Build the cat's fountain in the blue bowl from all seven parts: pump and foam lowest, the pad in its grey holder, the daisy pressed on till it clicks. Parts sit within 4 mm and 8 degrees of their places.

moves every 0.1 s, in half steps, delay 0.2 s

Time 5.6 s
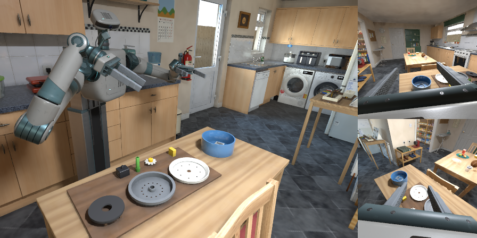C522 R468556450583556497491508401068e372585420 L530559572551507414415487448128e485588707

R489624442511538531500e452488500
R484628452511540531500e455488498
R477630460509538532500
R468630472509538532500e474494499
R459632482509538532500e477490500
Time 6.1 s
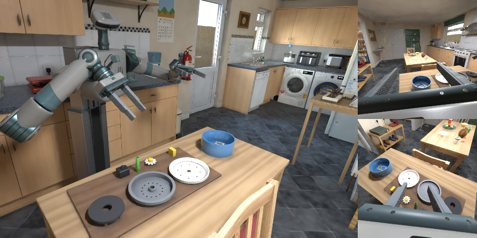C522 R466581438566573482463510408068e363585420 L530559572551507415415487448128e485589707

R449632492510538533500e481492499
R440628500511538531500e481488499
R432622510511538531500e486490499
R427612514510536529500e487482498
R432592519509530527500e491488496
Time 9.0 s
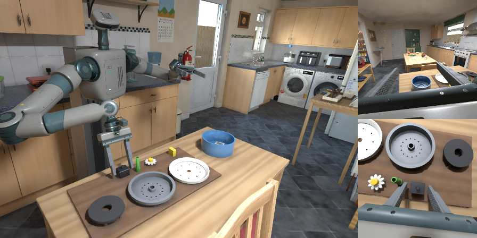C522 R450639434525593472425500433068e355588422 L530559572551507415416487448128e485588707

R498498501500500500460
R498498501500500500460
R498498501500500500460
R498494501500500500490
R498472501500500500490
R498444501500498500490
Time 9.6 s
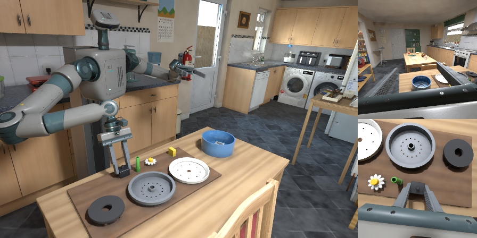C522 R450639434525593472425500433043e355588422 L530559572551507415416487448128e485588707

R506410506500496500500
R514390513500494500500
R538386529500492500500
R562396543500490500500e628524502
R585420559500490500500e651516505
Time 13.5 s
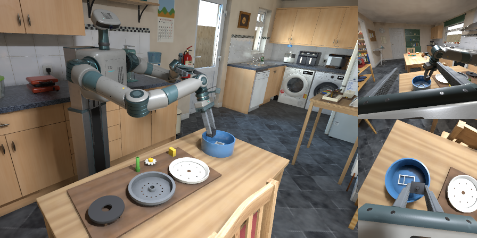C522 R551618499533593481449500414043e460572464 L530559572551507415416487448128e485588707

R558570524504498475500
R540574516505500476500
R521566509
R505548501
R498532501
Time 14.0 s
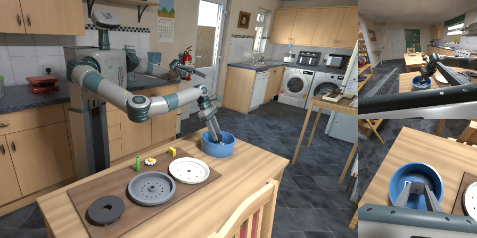C522 R561631503545587483450510414043e459581467 L530559572551507415416487448128e485588707

R493516500
R490510499499500503500
R492506498498500513500
R496508498495500524500
R502518499495500528500
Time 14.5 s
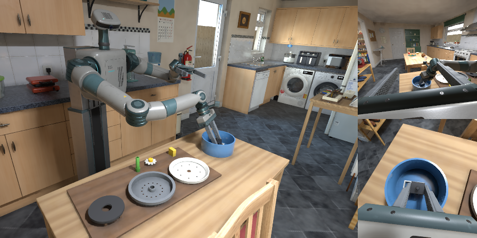C522 R561636503545588484450510414043e459584468 L530559573551507415416487448128e485588707

R502524499495500524500
R500518500497500515500
hold
hold
hold
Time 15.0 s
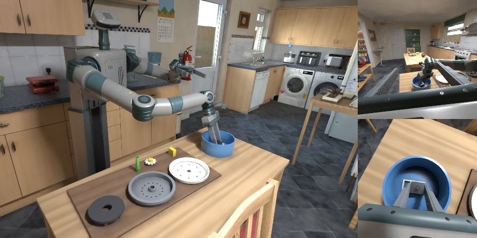C522 R562639503532593481450500414043e464581476 L530559573551507415416487448128e485588707

hold
hold
R497502499500500500519
hold
R497500499
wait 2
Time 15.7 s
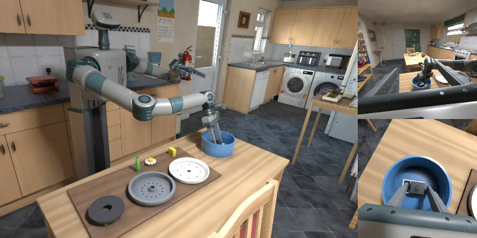C522 R561640503532593481450500414062e464581476 L530559572551507415416487448128e485588707

R497494499
R497482499500498500500
R497458499500496500500
R494430497501486497500
R482410492501472497500
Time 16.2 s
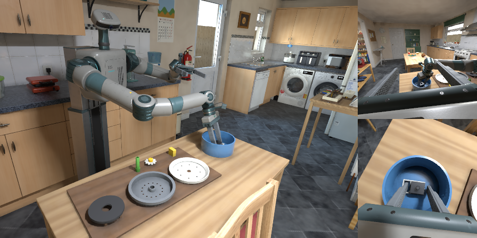C522 R562638504532593481450500413062e464580475 L530559572551507415416487448128e485588707

R462410483501458495500
R436426470501450495500
R417448460501448495500
R402470455501448495500
R397488454501448495500
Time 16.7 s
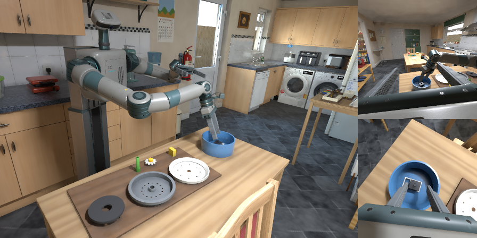C522 R555623501539592490472501404062e456574460 L530559572551507414415487448128e485588707

R394498453501448495500
R392502454501448495500
R391504452502448496500
R391504452502448496500
R390506453502448496500
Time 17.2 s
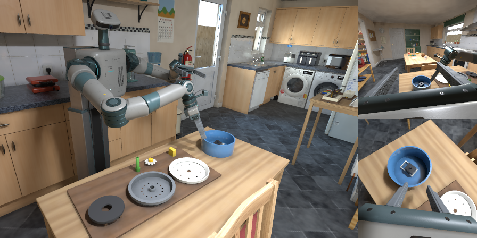C522 R535621492544590505508502400062e435577439 L530559572551507414415487448128e485588707

R390506453501448495500
R390506453501448495500
R391504452501448495500
R392504454501448495500
R402504459501452495500
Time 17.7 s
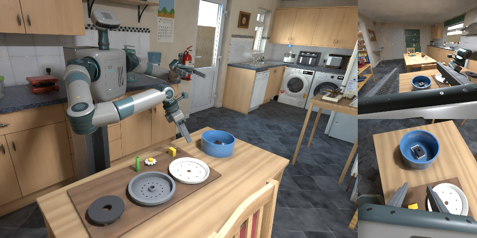C522 R513622482542588521543501410062e409577425 L530559572551507414415487448128e485588707

R418504467501460497500
R443502478501472497500
R467500487
hold
hold
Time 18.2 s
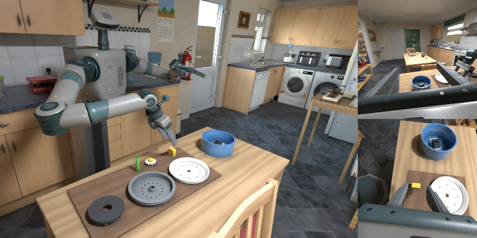C522 R496623475537587533567499426062e393575420 L530559572551507415415487448128e485588707

hold
R513516515
R528534528501498502500e539514512
R536556539e550528519
R537564536500498500500
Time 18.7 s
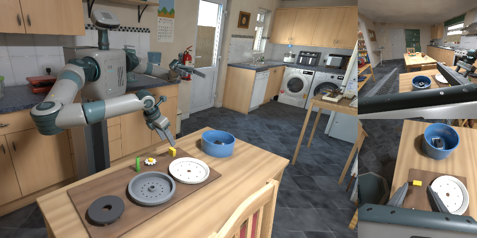C522 R497625476537587534568500427062e395576420 L530559572551507415416487448128e485588707

R524564525
R510556513
R500536504
hold
hold
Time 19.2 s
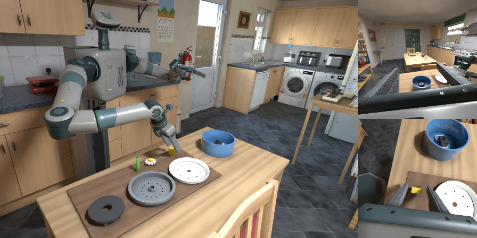C522 R502636481536587534569500427062e400582423 L530559572551507415416487448128e485588707

R500500500
hold
hold
R498498501500500500460
R498498501500500500460
R498498501500500500460
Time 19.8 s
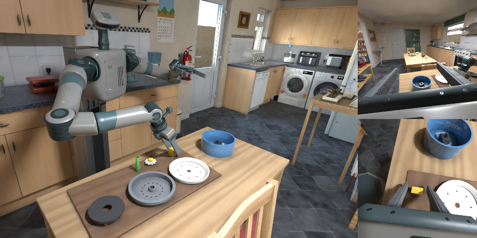C522 R502638481536587534568500427062e400582423 L530559572551507415416487448128e485588707

R497498499500500500464
hold
hold
R498484501
R498462501500498500500
R507432505500496500500
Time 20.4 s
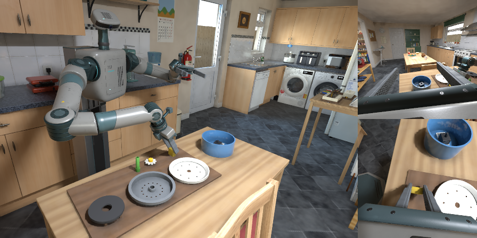C522 R502638481536587534568500427036e400582423 L530559572551507415416487448128e485588707

R521408513500492500500
R546406527500488500500
R573416538500484500500
R596440550500484500500
R613464555500484500500
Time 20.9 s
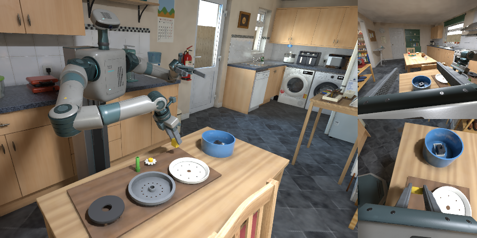C522 R510621485534587537574500432036e409577425 L530559572552507415416487448128e485588707

R619480558499486498500
R620490560499486498500
R620494560499486498500
R620496560499486498500
R620496560499486498500
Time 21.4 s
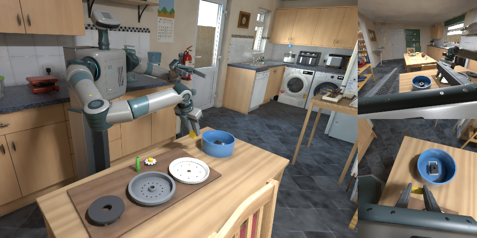C522 R535618496529587541581501441036e434575438 L530559572551507415416487448128e485588707

R616498557498486497500
R604498551498488497500
R586498540498490497500
R559498526
R531498514
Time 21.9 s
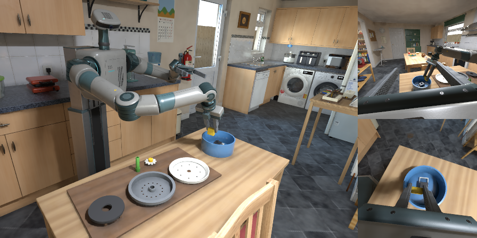C522 R555617506525587543586501448036e456572458 L530559572552507415416487448128e485588707

hold
hold
hold
hold
R516510519492498498500
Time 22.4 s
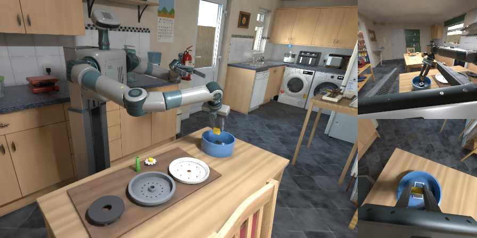C522 R560617508525587543586500449036e459570463 L530559572551507415415487448128e485588707

R532522535485498497500
R540550546474498494500
R538574538469500495500
R523582524472502495500
R511574507481502495500
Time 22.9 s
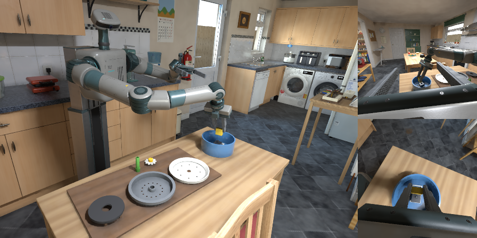C522 R566624514526591533587493451036e465570472 L530559573551507415416487448128e485588707

R502552499
R497534499
R496516505502500499500
R493508508505500501500
R496504505518500503500
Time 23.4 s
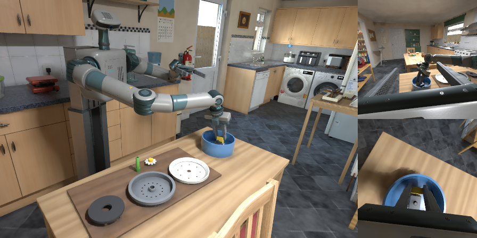C522 R567635515528593525586487451036e466574475 L530559572551507415415487448128e485588707

R496504500528500505500
R498512497533500504500
R499518494528500505500
R500518496520500502500
R498510497510500501500
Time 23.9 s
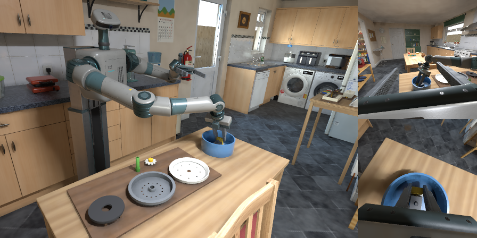C522 R567637515525588539586497450036e465577475 L530559572551507415415487448128e485588707

hold
hold
hold
R497502499500500500514
R497500499500500500510
hold
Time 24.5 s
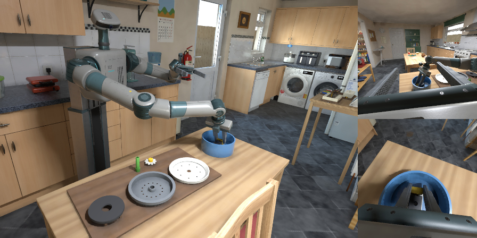C522 R567638514525587543587500450040e465579476 L530559573551507415416487448128e485588707

hold
R496490498
R496470498500502500500
R495446496500508500500
R480426486500520500500
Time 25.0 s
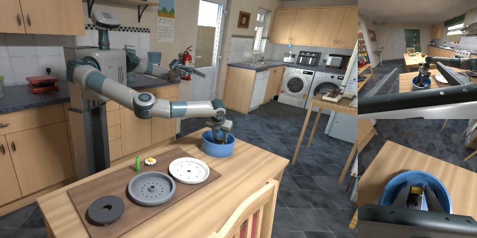C522 R567638515525587543587500450046e465578476 L530559572551507415416487448128e485588707

R457418474500532500500
R430432455500542500500
R410450444502546499500
R396470436503548501500
R390484434503548501500
